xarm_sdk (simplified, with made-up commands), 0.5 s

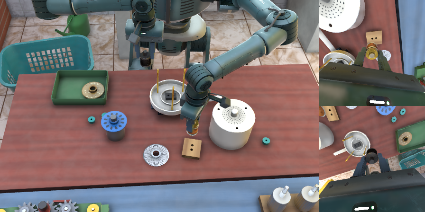R 350 -55 257, -1 0 -100, 1 -100 0, 35. L 523 118 138, 1 1 -100, 92 -40 0, 35. Base. Camera 1194 72 1053, -62 -6 -78, -11 99 1
right.set_servo_cartesian([350.2, -55.2, 256.8, -179.8, 0.3, 0.7])
right.set_gripper_position(267)
left.set_servo_cartesian([522.6, 117.5, 137.7, 179.8, -0.5, 66.5])
left.set_gripper_position(267)
base.move(0.0, 0.0, 0.0)

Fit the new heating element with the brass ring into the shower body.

right.set_servo_cartesian([344.9, -167.1, 216.4, -180.2, 14.4, 0.3])
right.set_gripper_position(230)
left.set_servo_cartesian([488.4, 100.7, 209.5, 180.0, -0.5, 44.7])
left.set_gripper_position(229)
base.move(-0.1, 0.0, 0.0)
